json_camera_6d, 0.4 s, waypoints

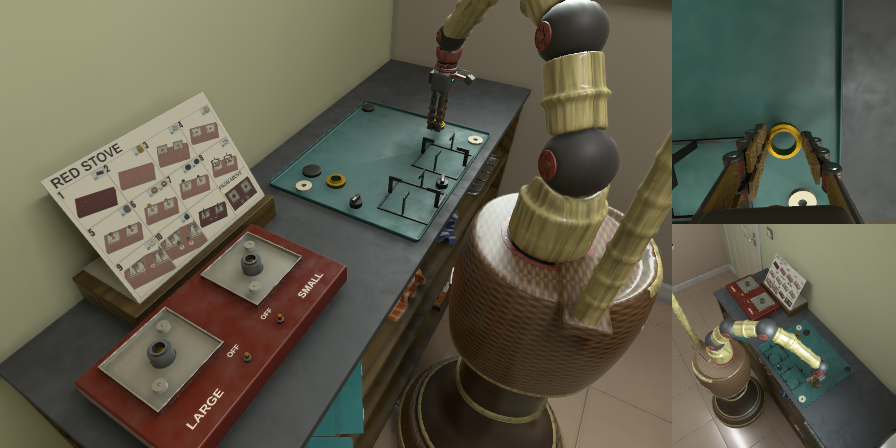R 340 -344 1500, 1 74 67, 54 -57 62, 45. Base. Camera 816, -2 -74 -67
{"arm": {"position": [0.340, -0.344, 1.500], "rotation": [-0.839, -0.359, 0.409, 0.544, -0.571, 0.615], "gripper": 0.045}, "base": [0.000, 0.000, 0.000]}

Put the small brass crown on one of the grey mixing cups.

{"arm": {"position": [0.261, -0.327, 1.381], "rotation": [-0.840, -0.355, 0.411, 0.543, -0.570, 0.617], "gripper": 0.039}, "base": [0.000, 0.000, 0.000]}
